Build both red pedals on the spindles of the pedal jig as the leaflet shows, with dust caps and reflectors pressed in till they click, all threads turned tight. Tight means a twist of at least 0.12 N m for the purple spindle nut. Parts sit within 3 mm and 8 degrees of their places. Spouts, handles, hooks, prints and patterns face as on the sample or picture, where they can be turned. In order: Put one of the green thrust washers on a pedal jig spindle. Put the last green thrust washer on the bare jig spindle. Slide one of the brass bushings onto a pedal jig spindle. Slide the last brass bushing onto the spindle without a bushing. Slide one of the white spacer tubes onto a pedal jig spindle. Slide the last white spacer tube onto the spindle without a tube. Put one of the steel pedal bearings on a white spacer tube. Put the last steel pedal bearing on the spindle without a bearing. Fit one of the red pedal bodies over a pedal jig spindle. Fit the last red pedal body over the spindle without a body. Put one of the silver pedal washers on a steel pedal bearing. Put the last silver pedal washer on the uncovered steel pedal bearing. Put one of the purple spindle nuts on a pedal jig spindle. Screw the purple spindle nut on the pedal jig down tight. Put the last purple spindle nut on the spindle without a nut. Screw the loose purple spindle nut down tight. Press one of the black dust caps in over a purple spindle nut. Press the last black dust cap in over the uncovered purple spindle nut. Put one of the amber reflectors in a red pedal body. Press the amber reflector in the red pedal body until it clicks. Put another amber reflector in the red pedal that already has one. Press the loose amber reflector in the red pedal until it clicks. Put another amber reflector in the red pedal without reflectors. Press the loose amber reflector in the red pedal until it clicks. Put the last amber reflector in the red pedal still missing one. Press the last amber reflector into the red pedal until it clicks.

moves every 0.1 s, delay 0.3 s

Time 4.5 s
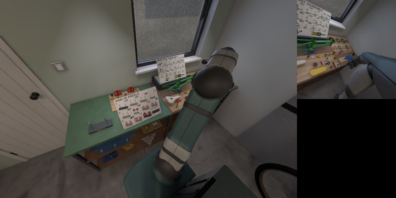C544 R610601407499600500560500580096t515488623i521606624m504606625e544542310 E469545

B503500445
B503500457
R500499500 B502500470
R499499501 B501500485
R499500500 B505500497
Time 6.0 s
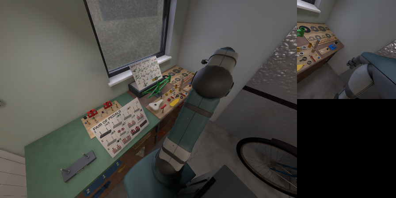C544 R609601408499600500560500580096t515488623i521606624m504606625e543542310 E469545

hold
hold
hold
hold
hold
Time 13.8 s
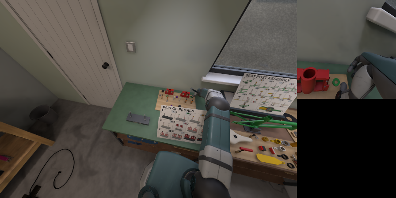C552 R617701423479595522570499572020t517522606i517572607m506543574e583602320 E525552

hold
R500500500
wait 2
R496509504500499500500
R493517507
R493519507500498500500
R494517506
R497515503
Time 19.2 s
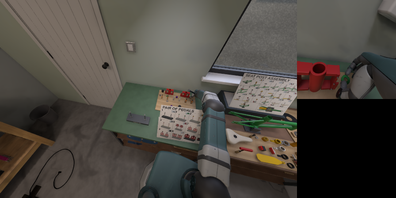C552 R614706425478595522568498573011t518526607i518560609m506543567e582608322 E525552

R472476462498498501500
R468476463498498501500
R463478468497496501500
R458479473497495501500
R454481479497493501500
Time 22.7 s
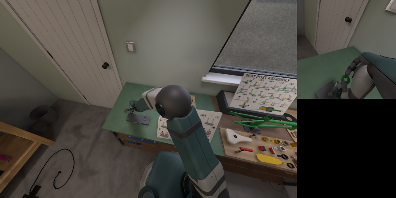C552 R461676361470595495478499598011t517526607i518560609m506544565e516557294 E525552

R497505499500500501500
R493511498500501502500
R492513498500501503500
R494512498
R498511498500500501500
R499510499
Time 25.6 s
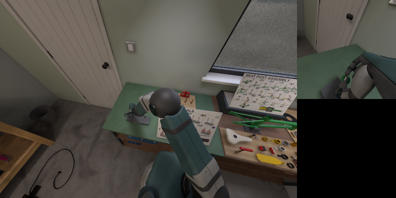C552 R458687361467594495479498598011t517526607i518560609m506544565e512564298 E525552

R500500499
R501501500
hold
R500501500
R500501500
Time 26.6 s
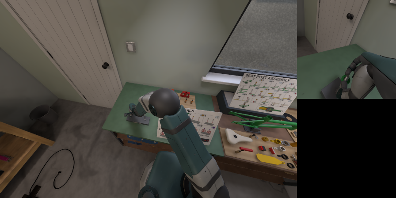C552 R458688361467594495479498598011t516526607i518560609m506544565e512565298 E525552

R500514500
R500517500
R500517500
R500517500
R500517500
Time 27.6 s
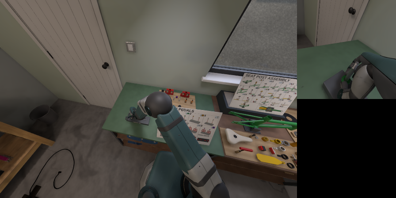C552 R457701361467594495479498598011t515526607i518560609m506544565e508574303 E525552

R500501500
hold
hold
Rt500501499i500497498
Rt499500500i500499500
Rt500498500i500502500
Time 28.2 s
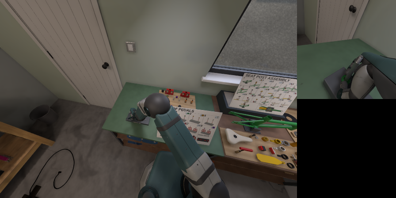C552 R458705361467594495479498598011t516526607i518560609m506544565e507578305 E525552

Rt500495500i500505500
Rt500492500i499512499m500500502
Rt501497500i499510499m500499505
Rt501501499i499506499m500499507
Rt501503500m500500506
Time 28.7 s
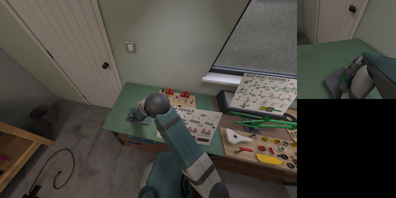C552 R458705361467594495479498598016t516523607i518563609m506544565e507578305 E525552

Rt500502500m500500504
Rm500500503
hold
hold
R500491500t498490504i498512506
R500481500t498486510i498512509
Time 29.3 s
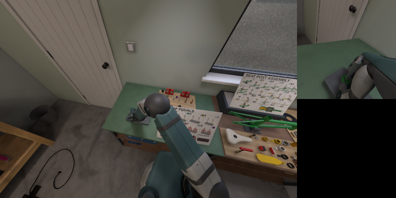C552 R458705361467594495479498598020t517523607i517571608m506543574e507578305 E525552

R501476499i499512509
R501475500t499493506
R500474500t500498502i500502502
R500474500t500499501
R500474500
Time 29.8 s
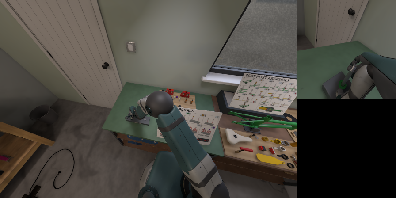C552 R458697361466594495479498598039t515510616i515584617m506543574e509573302 E525552

R500475500
R500475500
R502476501
R512483507500500497500
R523492514501499494500
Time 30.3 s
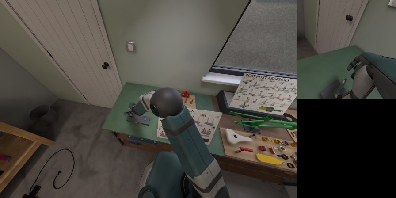C552 R458683361467594495479498598041t515508617i515585618m506543574e513563297 E525552

R532500520502498492500
R539506524502498490500
R543508527501498490500
R544508527501498490500
R544509527500497490500
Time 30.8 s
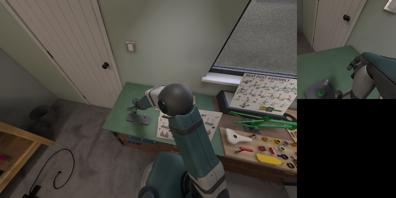C552 R469677368476597496477498597041t515508617i515585618m506543574e519558296 E525552

R544509527500497490500
R545508527500496490500
R545508527500496490500
R544509527499496491500
R544509526499496491500
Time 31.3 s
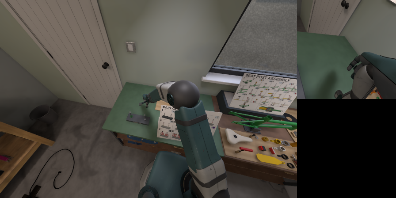C552 R493682383495600496472502596041t515508617i515585618m506543574e527562304 E525552

R545509526498496491500
R545509526498496492500
R544510526498495492500
R544511526498495492500
R544511526498494492500
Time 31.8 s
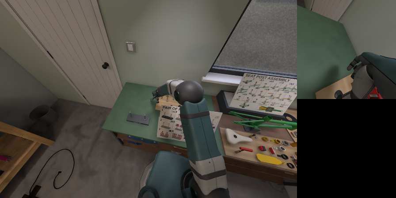C552 R517687397513599494466510593041t515508617i515585618m506543574e536569312 E525552

R544511526498494493500
R543511525497494493500
R539511522497494494500
R531509517498495495500
R522506512499497497500
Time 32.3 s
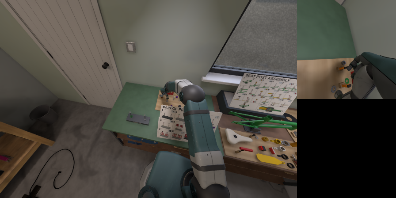C552 R541693412528596491458520589041t515508617i515585618m506543574e545582321 E525552

R512503507
hold
hold
hold
hold
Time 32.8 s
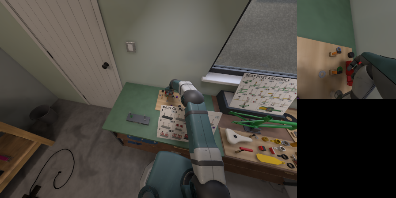C552 R553697419534593490454526585041t515508617i515585618m506543574e551595325 E525552

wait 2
R501508500499498499500
R502517500497497498500
R502520501497497499500
R501519500498497499500
R501514500
R501510499500500500500
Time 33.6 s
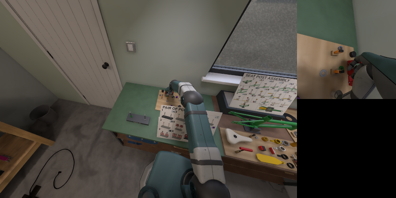C552 R554701419536593489453528584041t515508617i515585618m506543574e552599326 E525552

R502505497501505502500
R503502495502510504500
R504502494502513505500
R505502493502514506500
R504502493503514506500
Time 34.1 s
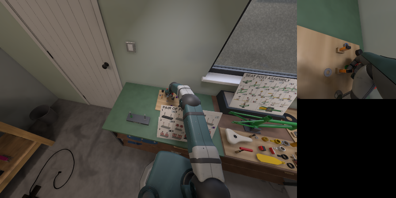C552 R555707419536593488453529583041t515508617i515585618m506543574e552604327 E525552

R504502493503513506500
R504502494502513506500
R504502494502513506500
R503503493502513506500i501501500
R502503492502513506500
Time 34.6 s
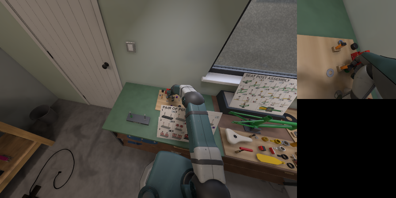C552 R556708415522597486473520594041t515508617i515585618m506543574e554598326 E525552

R500503492502513507500
R498503491502513507500
R497503490502512507500
R496503490502512507500i500500501
R496503491502512507500
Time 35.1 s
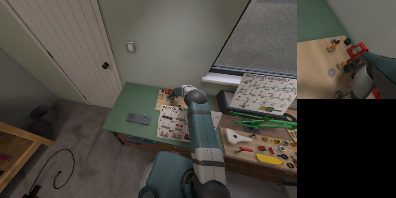C552 R556709412506599487495513599041t515508617i515586617m506543574e555593325 E525552

R497503492502510506500
R498503495501506504500i500499501
R499502498
R499500499
R499497499
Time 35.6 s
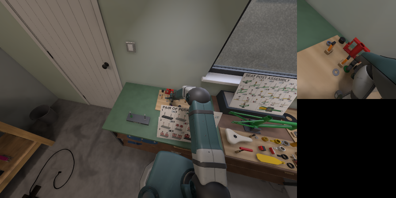C552 R554709408491599493516508598042t515508617i515586618m506543574e555589323 E525552

R499493500
R499490501
R500493500i500500499
R500497500
hold
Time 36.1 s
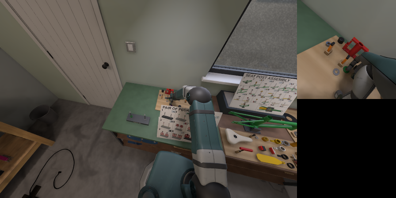C552 R554707407490599493518508598041t515508617i515585619m506543574e555587323 E525552

hold
R501496505501500500500t500503496i500495493
R502492510503500499500t502512489i501488490
R506490513505500499500i501489491
R510489514507502500500t502510493i501495496
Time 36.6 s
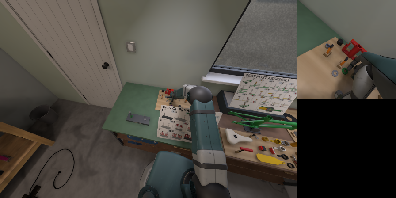C552 R554705407490599493518509598041t515508617i515585618m506543574e555586322 E525552

R509493513506502500500t500503498i500497499
R507498511503502500500t499499499
R504500507502501500500t500503499i501494498m500500498
Rt500499500i500498500m500501500
Rt501505499i501494498m500500498
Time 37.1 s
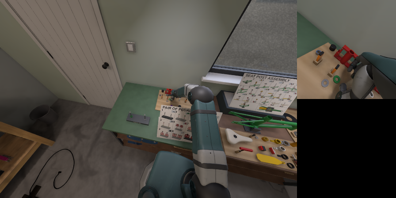C552 R557701414490600502519500598022t517521607i516573608m506543574e556586322 E525552

Rt500501500i499502501m500500501
hold
Ri499504501
Rt500499500
hold
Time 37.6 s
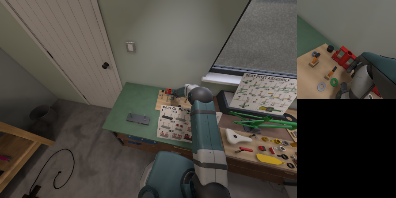C552 R558701416490599504520498598017t517524606i517568606m506544573e557587323 E525552

hold
R498510500
R495520500500499500500
R494523501
R494521501
R496517501
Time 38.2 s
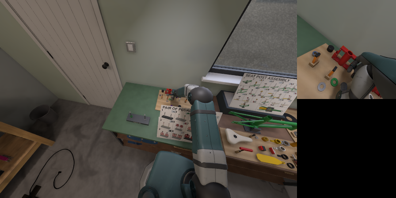C552 R558702416490599504520498598020t516523606i517572608m506543574e557588323 E525552

R498512500500500500500
R500506500
R500502500
hold
hold
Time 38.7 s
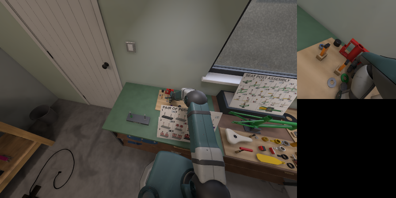C552 R555713416490599504519498598020t516523606i517572608m506543574e556597325 E525552

R500501499
Rt501499501
hold
R500501500
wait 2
R500500500t501504500i501495500
hold
Ri501495500
Rt500503500i500495500
Ri500495500
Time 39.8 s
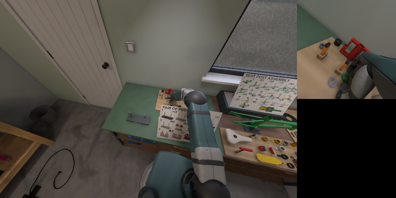C552 R555713416490599503519499598019t517523606i517571608m506543574e556597326 E525552

Rt499497500i500495500
Ri501495500
Rt500499500i500499500
Rt500503500i500499499m500500499
Rt500505499i500498498m500500497
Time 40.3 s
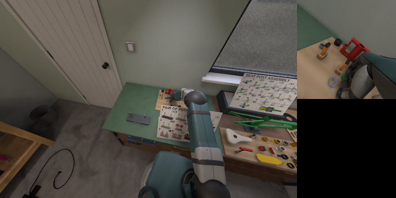C552 R555713416490599504519498598011t517527606i518563608m506543574e556597326 E525552

hold
R500500500t501503499i501496499m500500497
Rm500500497
R500499500t500502499m500500497
R500496500m500500497
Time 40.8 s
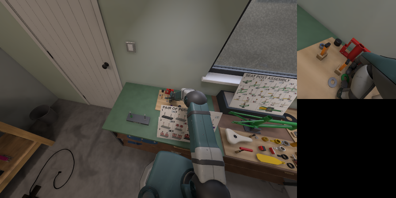C552 R555713416490599504519498598010t517528606i518562608m506544572e556597326 E525552

R500492500
R500489500m500500497
R500488499
R500489498
R500489497m500501498
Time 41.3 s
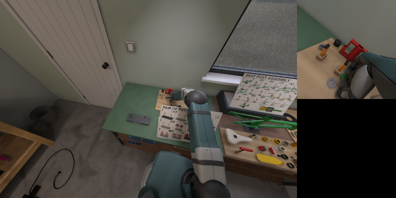C552 R555711416490599504519498598010t518528607i518562608m506544568e556595325 E525552

R498485493499500500500
R496480488499499500500
R493472479498499500500
R489467471497498500500
R480466469497497500500
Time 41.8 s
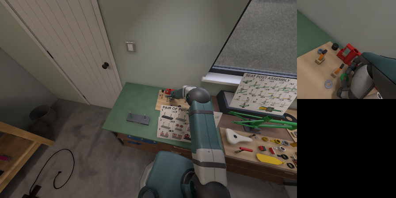C552 R555705414490599503519499598010t518528607i518562608m506544564e555589323 E525552

R472469471497495500500
R463474474497493499500
R458478477497491499500
R454480479497490499500
R453482480497490499500
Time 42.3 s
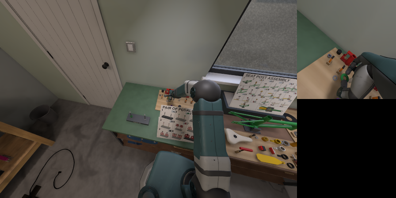C552 R546688400490599499513502599010t518528607i518562608m506545564e551569314 E525552

R452483479497490499500
R452484478498490499500
R453486476498490499500
R455488473499490500500
R459494467501491501500
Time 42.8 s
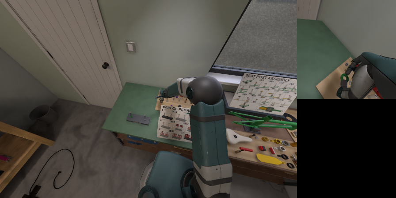C552 R523677387493599493495507600010t518528607i518562608m506545564e541558304 E525552

R463500461502492502500
R470506457503493502500
R477511457504494503500
R483512465504496503500
R489509475503498503500
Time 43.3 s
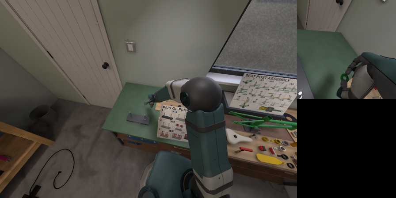C552 R501673371494600493477506597010t518528607i518562608m506545564e533551295 E525552

R494505486
hold
R499500499500500500500
hold
hold
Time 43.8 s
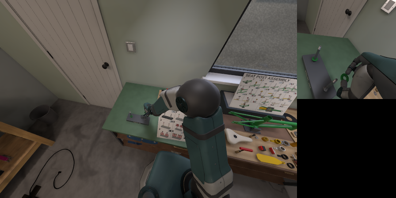C552 R493677355489599498471499596010t518528607i518562608m506545564e529549290 E525552

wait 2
R497505500
R494511499499500501500
R495512499
R497511499
R498510499500500501500
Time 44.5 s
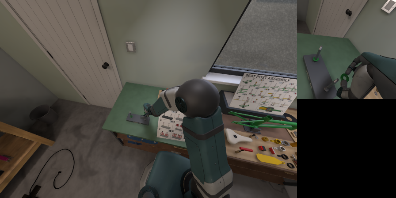C552 R493678354489599498470499596010t518528607i518562608m506545564e528549291 E525552

R499509499
R500508500
R500508500t498502499i500496498
R500505500
hold
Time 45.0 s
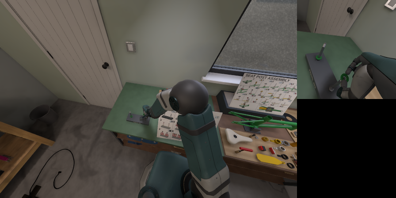C552 R491684354488599497471499596010t518528607i518562608m506545564e526553295 E525552

hold
R501501500
R502502500
hold
R501501500
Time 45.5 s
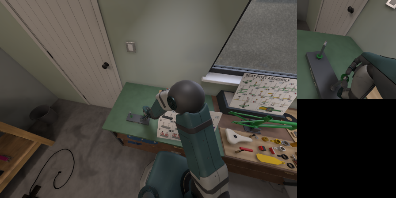C552 R491686354488599497471499596010t517529607i518562608m506545564e525555296 E525552

R499501500
hold
R499500500t500503498i501494497
R499500500
R500500500
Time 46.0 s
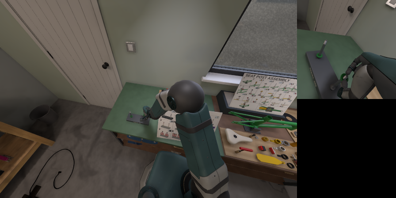C552 R491687354488599497471499596010t516529607i518562608m506545564e525555297 E525552

R501500500
hold
R501500501t500502498i501495498m500500501
R500500501t500501498i501496498m500500502
Rm500499503
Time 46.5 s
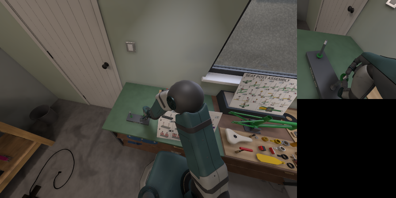C552 R491687354488599497471499596009t516529607i518562608m506545564e525555297 E525552

R499501500
hold
hold
R500501500
hold
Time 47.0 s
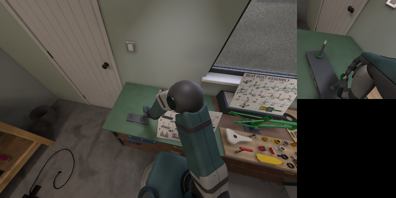C552 R491688354488599497471499596009t516528607i518562608m506544567e525555297 E525552

R500501500t501502499
R500501500
hold
Rt501503498i501495498
Rm500501499
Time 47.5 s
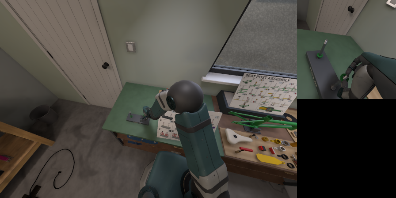C552 R491688354488599497471499596009t516528607i518562608m506544567e525556297 E525552

hold
Rm500501498
hold
hold
R500505501499503502500
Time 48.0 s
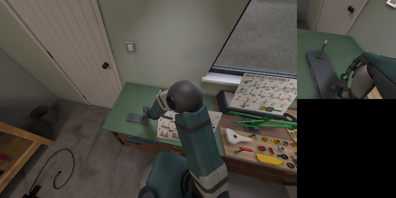C552 R491688354488599497471499596009t517529607i518562608m506545565e525556297 E525552

R500511500499506504500
R500513500499507505500
R501513500499507505500
R501513500500507505500
R500514500499507505500
R500514500499507505500
